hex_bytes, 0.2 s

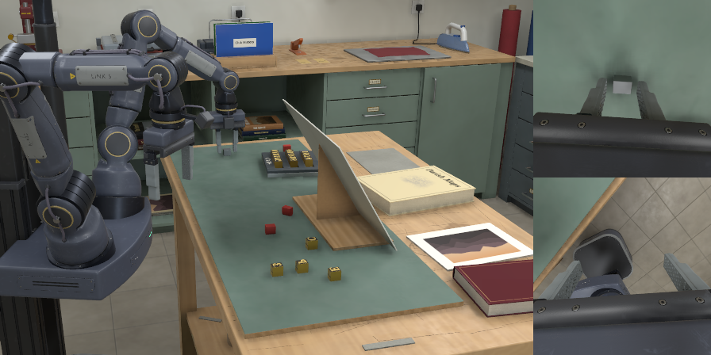R -188 493 1260, -1 100 0, -43 0 -90, 110. L -125 692 2074, 0 100 0, 97 0 25, 40. Base. Camera 1587, 0 36 93, 100 0 0

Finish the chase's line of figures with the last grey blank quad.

800800800800800800000800800800800800800FF9800800800
